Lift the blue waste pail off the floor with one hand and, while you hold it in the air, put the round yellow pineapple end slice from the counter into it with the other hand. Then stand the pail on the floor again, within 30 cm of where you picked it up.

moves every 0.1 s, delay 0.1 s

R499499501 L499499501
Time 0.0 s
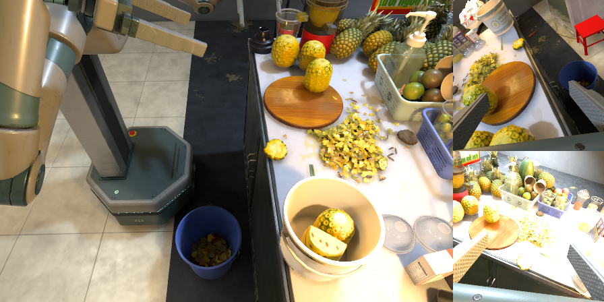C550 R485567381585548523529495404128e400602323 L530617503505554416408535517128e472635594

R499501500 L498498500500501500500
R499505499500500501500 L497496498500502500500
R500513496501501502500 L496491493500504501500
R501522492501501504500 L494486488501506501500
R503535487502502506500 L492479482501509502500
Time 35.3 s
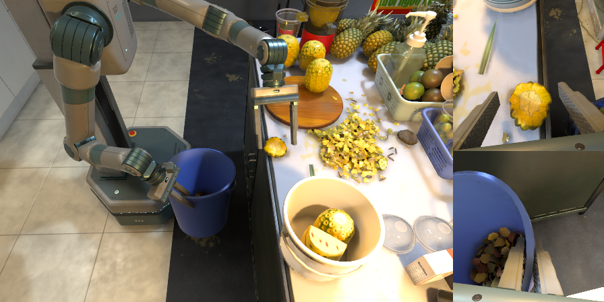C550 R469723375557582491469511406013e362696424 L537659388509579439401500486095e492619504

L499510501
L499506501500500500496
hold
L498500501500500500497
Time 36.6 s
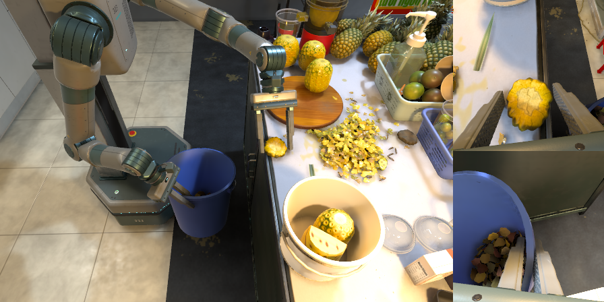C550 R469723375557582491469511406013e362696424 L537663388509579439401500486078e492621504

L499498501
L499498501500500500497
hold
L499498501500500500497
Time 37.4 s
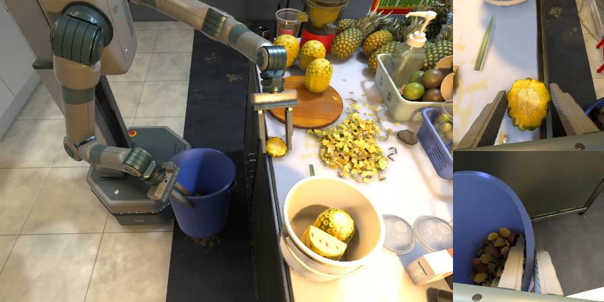C550 R469723375557582491469511406013e362696424 L537663388508579439401500486069e492621503

hold
L498498501500500500497
hold
L499498501499500499497
L499498501
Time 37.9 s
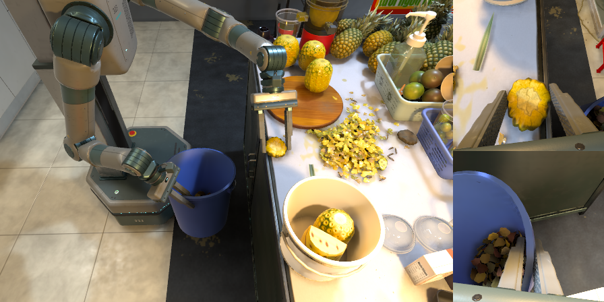C550 R469723375557582491469511406013e362696424 L537663388508579439401500486067e491621503

hold
L499499502500500500500
hold
hold
L499497501
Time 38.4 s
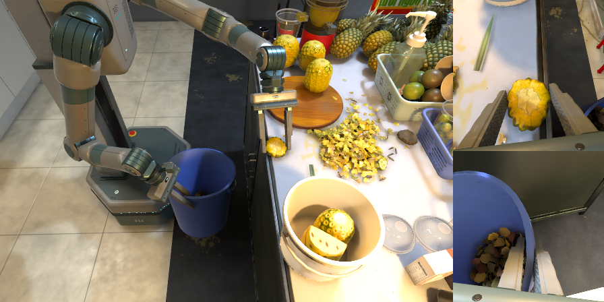C550 R469723375557582491469511406013e362696424 L537663388509579439401500486067e492621504

L499495501
L499493501
L499493501
L499494501
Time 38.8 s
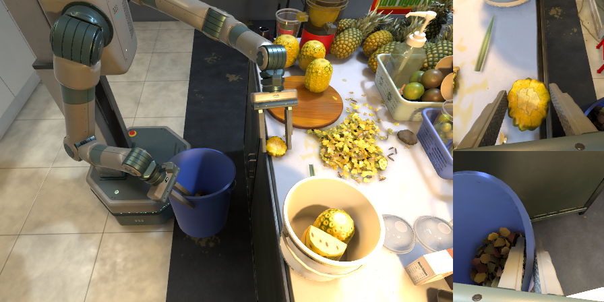C550 R469723375557582491469511406013e362696424 L537662388509579439401500486067e492621503

L499495501
hold
hold
hold
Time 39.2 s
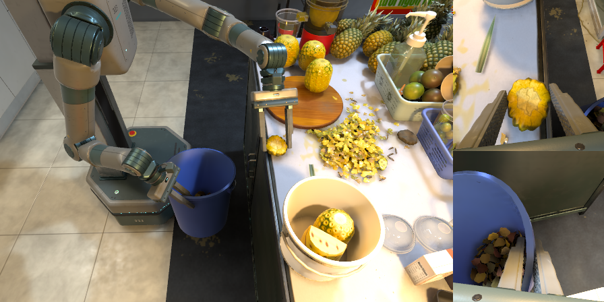C550 R469723375557582491469511406013e362696424 L537661388509579439401500486067e492620503

L498495502
L498492503
L497486504
L495482506
L492478507
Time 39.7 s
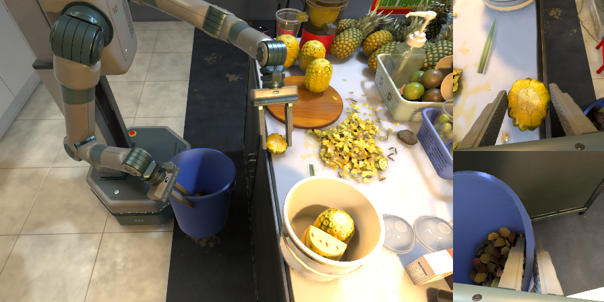C550 R469723375557582491469511406013e362696424 L537659388509579439401500486067e492619504

L488478510
L481479512501500500500
L474483516
L465491519501499500500e506510523
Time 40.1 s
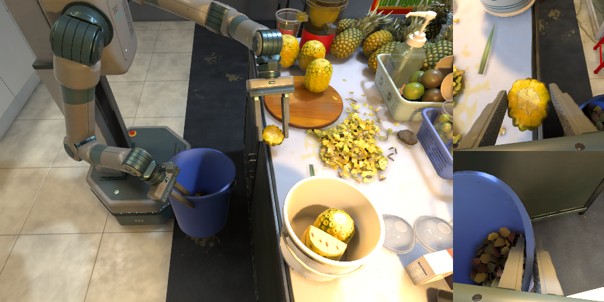C550 R469723375557582491469511406013e362696424 L533652391509579439401500486067e494617508

L458500522501499501500
L453510522501499501500
L450517522
L449523521502500501500
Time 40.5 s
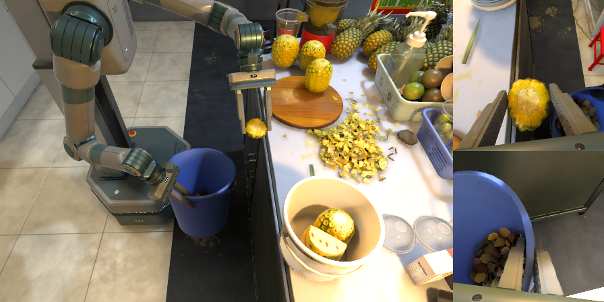C550 R469723375557582491469511406013e362696424 L519653398510580440401500484067e496622517

L450527520
L452530519
L453533517501500501500
L455535516
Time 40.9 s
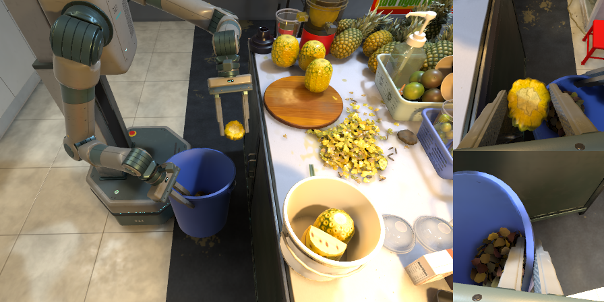C550 R469723375557582491469511406013e362696424 L504662404510581442401500484067e496630524

L456537514501500501500
L458540513
L459541512501500500500
L461542511501500500500
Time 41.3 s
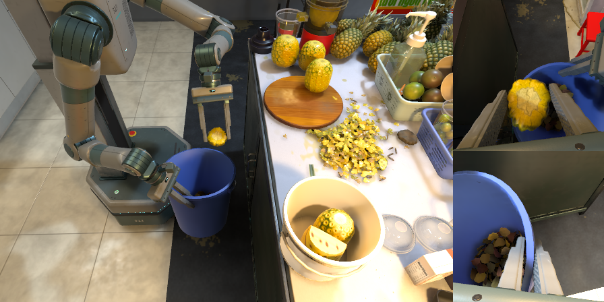C550 R469723375557582491469511406013e362696424 L490675408509581442401500484067e492640528

L464542510
L468541508
L472538506501501500500
L477532505
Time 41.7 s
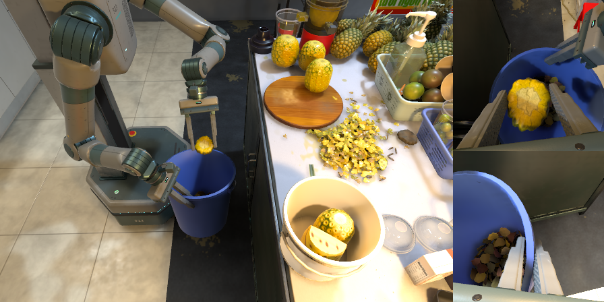C550 R469723375557582491469511406013e362696424 L478689411510582443401500483067e487651531

L483526503
L489518502
L494510501
L497504501
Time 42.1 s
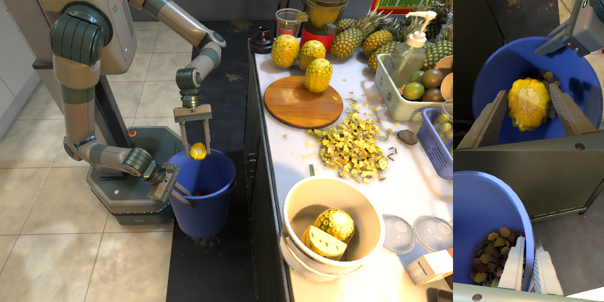C550 R469723375557582491469511406013e362696424 L473698412509582444401500484067e483657532

hold
hold
hold
L499502500
L499508499500501500500
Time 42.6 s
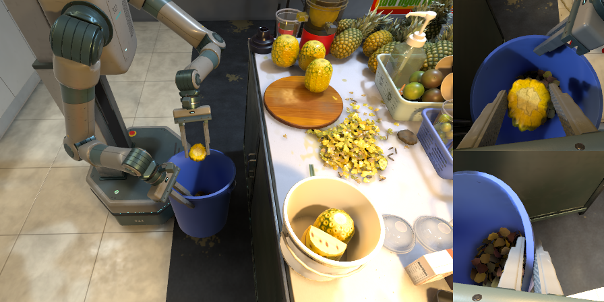C550 R469723375557582491469511406013e362696424 L472699412509582444401500484067e482658532

L499518496500502500500
L499527493501503500500
L498540490501503501500
L498550487500503500500
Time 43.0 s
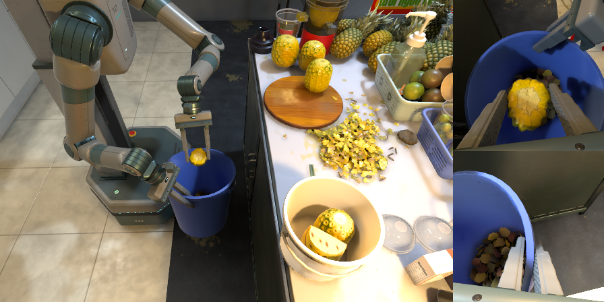C550 R469723375557582491469511406013e362696424 L472705410508583444401500486067e481660531

L499558485500502500500
L499563484
L500565483
L500566483
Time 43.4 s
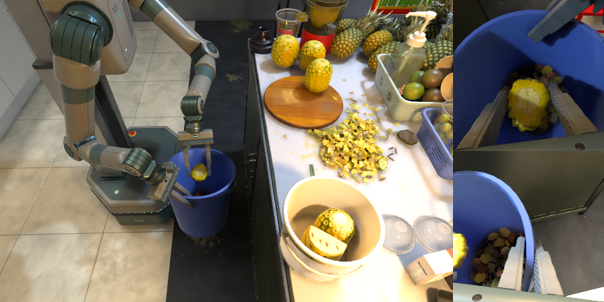C550 R469723375557582491469511406013e362696424 L472725405506583444401500489067e475666528

L500564484
L500561485
L500552487
L500542490
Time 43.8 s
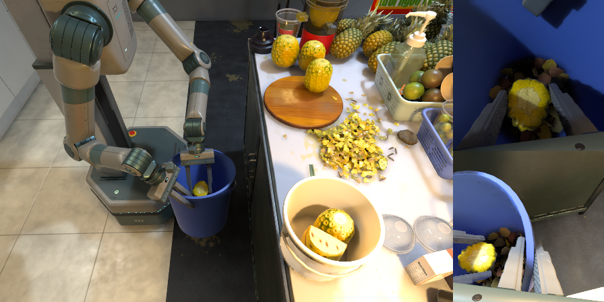C550 R469723375557582491469511406013e362696424 L473747399506583444401499489067e466673521

L499530493
L499519495499500500518
L500509497
L500503500
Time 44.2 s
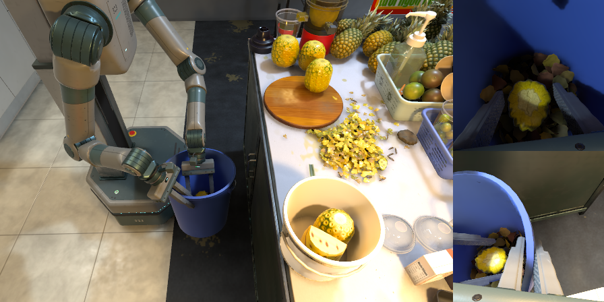C550 R469723375557582491469511406013e362696424 L473757396506583444401499489085e461675515

hold
hold
hold
hold
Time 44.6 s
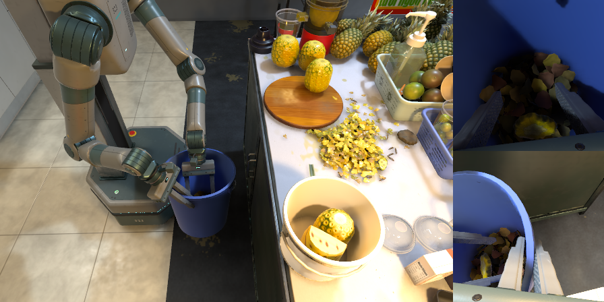C550 R469723375557582491469511406013e362696424 L473757396506583444401499489085e460675515

hold
hold
hold
hold
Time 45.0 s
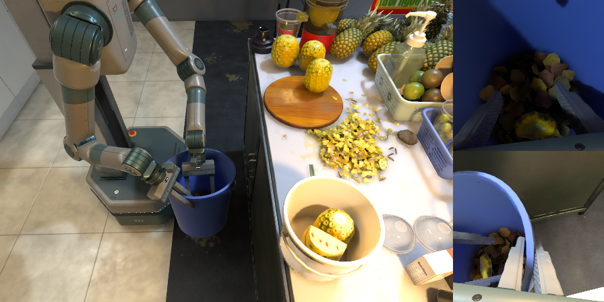C550 R469723375557582491469511406013e362696424 L473757396506583444401499489085e460675515

hold
hold
hold
hold
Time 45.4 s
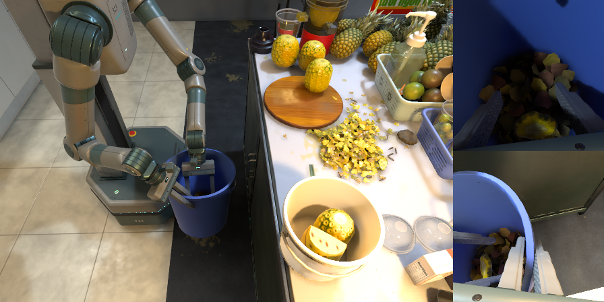C550 R469723375557582491469511406013e362696424 L473757396506583444401499489085e460675515

hold
hold
hold
R500499501 L499495501
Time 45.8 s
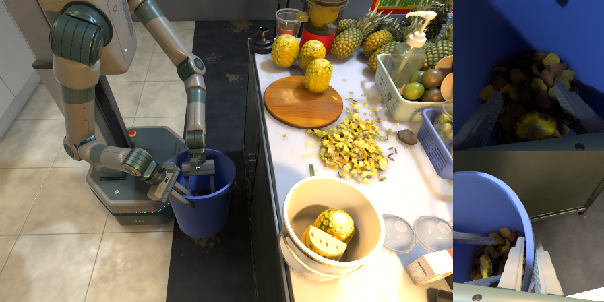C550 R469723375557582491469511406013e362696424 L473757396506583444401499489085e460675515

R500504499 L499491502
R502512494 L500482505e510496507
R503520490503501499500 L500474507e514494512
R504530486504502500500 L499462511e518492517
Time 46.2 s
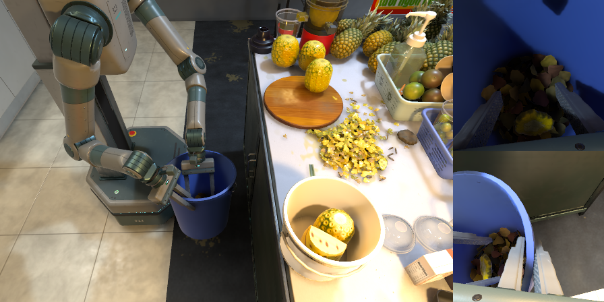C550 R470727374558581491469511406013e362696424 L473754397506583444401499489085e461675516

R505539483 L498452512e520489519
R506548481504502500500 L498444515e523486520
R506553480504503500500 L499439516
R505557481 L498436517
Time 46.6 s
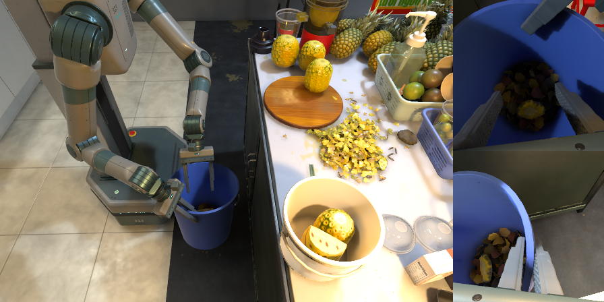C550 R472741368557581489467511406013e364696424 L472739401506582444401500489085e468672522

R505558483504503500500 L498435517500500500500
R503560487504503500500 L498438517
R502561490 L498442515
R501561494504502500500 L498451513
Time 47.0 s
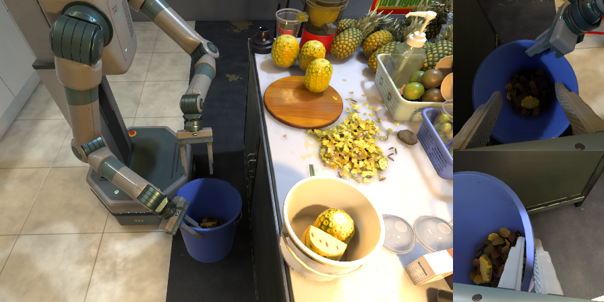C550 R474762362557581486463510408013e369698423 L472718407506582444401500489085e475666529

R499561497504502500500 L498459511
R499557499505502501500 L498471508
R499551499 L498480506
R499543496505501500500 L499489503
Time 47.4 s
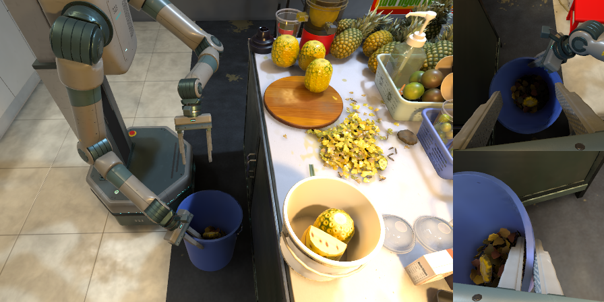C550 R475783360557581485461510409013e374699422 L472705410506582444401500489085e480661531

R499536492
R497528484
R496522478
R496519473
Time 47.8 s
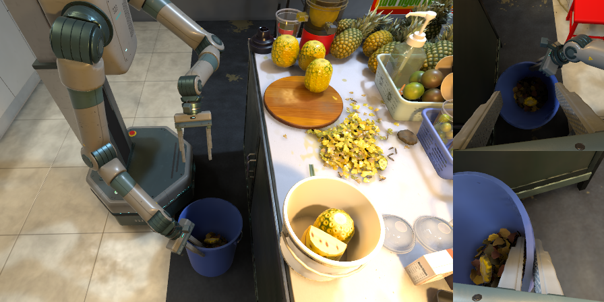C550 R475796356557581485460511409013e380700416 L472704410506583444401500489085e481660531

R495520472
R496521474
R496522477
R496519480
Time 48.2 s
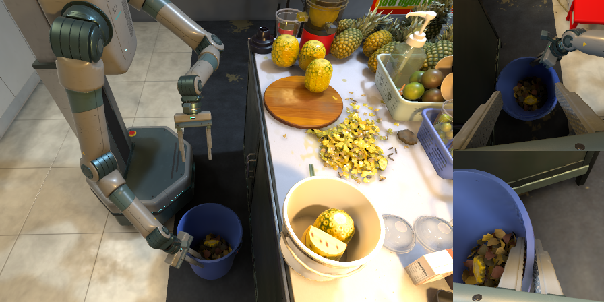C550 R474803347558581490461517409013e384698402 L472704410506583444401500489085e481660531

R498514486
R499509493496502502500
hold
R500503499
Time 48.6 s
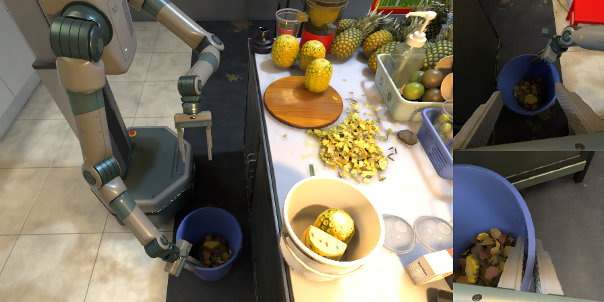C550 R473807343558581491462517409014e389697395 L472704410506583444401500489085e481660531

hold
hold
hold
hold
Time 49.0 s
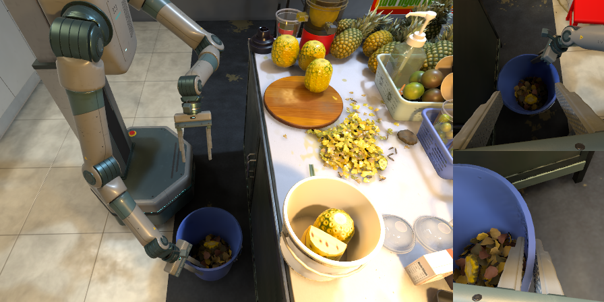C550 R473807343558581491462517409014e389697395 L472704410506583444401500489085e481660531

L500499500
hold
hold
hold
R501503500493502502540
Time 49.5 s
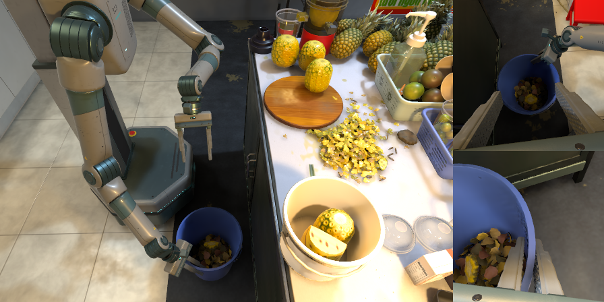C550 R473807343557581491462517409014e389697395 L472704410506583444401500489085e481660531

R501503500493502502540
R500504500494502502540
R500501501496502501516
R499500500498501501500
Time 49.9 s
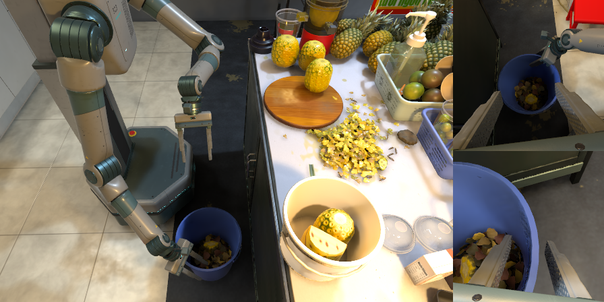C550 R474808343556582487461512409054e389698397 L472704410506583444401500489085e481660531

hold
R500498500
R499495501
R498491502
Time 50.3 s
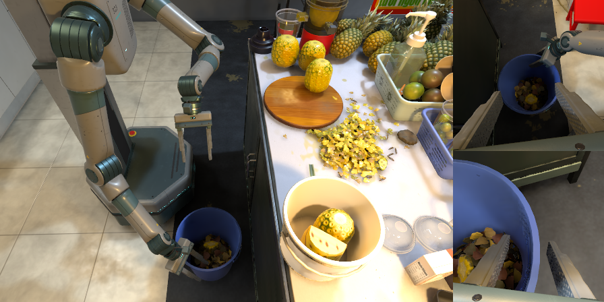C550 R473808342555582485460511409060e390698398 L472704410506583444401500489085e481660531

R495483502
R493475503500500500504
R490464505
R488455506500500499504
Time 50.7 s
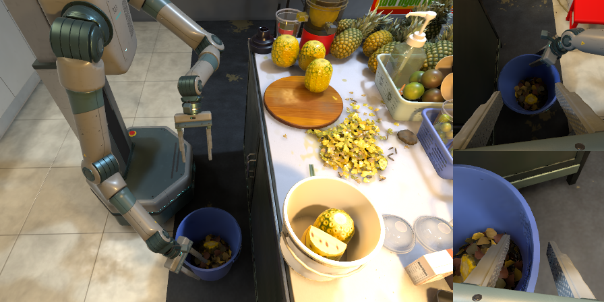C550 R472804343555582485460510409062e385698400 L472704410506583444401500489085e481660531

R486450505
R486449506e467496518
R488454505500500500500
R490462505
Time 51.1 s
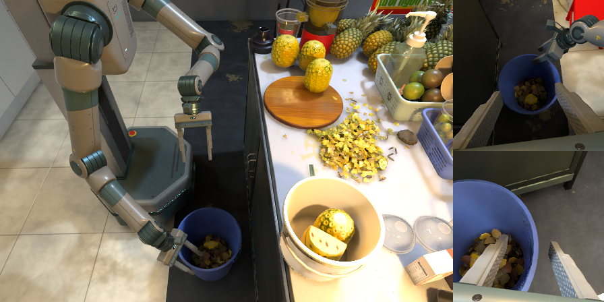C550 R468789345555582485460510409066e373697405 L472704410506583444401500489085e481660531

R493472503
R495482502
R498490502
R499495501
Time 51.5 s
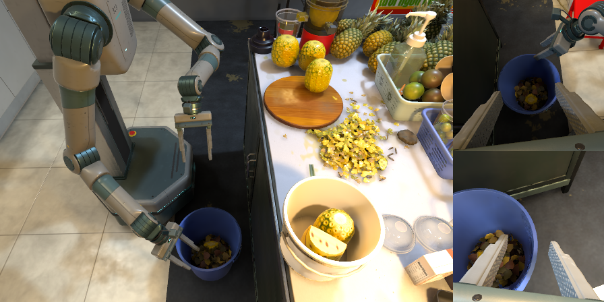C550 R465779346555582485460510409066e367696409 L472704410506583444401500489085e481660531

hold
hold
hold
hold
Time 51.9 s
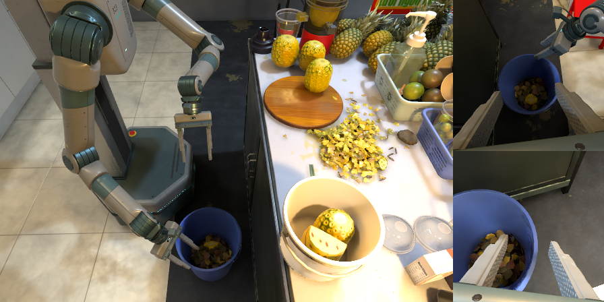C550 R465778346555582485460510409066e367696409 L472704410506583444401500489085e481660531

hold
hold
hold
hold
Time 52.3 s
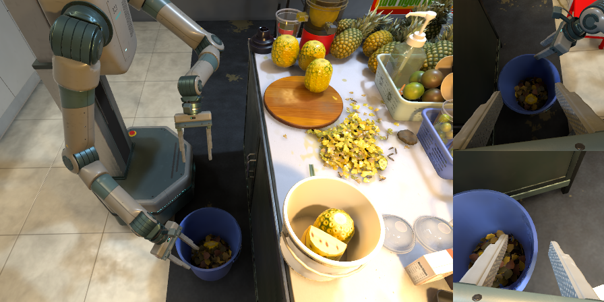C550 R465778346555582485460510409066e367696409 L472704410506583444401500489085e481660531

hold
hold
hold
hold
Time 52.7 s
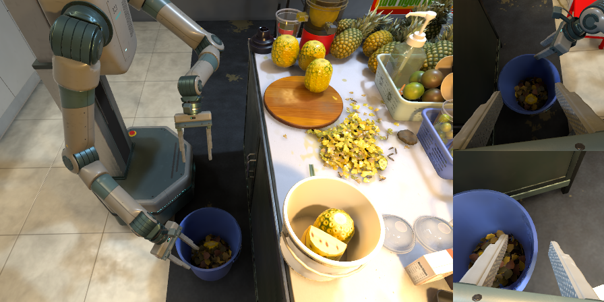C550 R465778346555582485460510409066e367696409 L472704410506583444401500489085e481660531

done
